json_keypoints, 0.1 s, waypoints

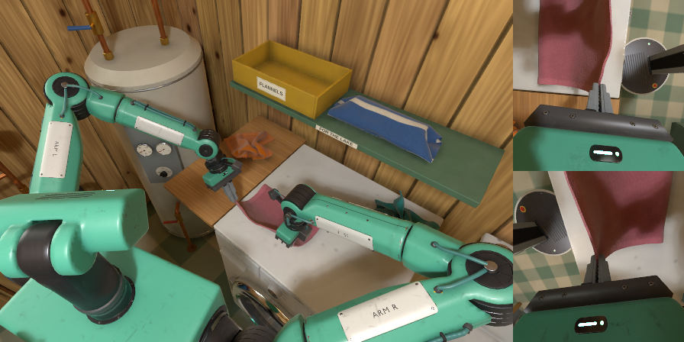R 426 -205 107, 2 6 -100, 96 -29 0, 3. L 491 21 122, -11 -36 -93, -93 36 -3, 2. Base. Camera 11 -306 899, 59 29 -75, 41 -91 -3
{"right": {"points": [423.3, -211.8, 226.5, 415.0, -201.9, 106.7, 436.7, -208.4, 106.8]}, "left": {"points": [504.5, 64.6, 233.6, 481.1, 25.5, 122.0, 501.7, 17.5, 122.7]}, "base": [0.0, 0.0, 0.000]}

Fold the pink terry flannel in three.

{"right": {"points": [402.6, -207.3, 210.4, 395.4, -195.8, 90.8, 414.7, -201.6, 90.8]}, "left": {"points": [484.7, 70.5, 217.5, 462.0, 31.1, 106.0, 481.2, 23.7, 106.6]}, "base": [0.1, 0.1, 0.000]}
